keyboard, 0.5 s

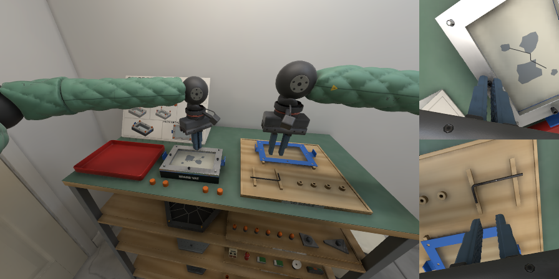R 209 276 392, 0 100 0, -99 0 17, 20. L -48 325 497, 0 100 0, -79 0 -62, 7. Base. Camera 379, 0 51 86, 100 0 0

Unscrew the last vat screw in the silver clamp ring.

L> q39 z15
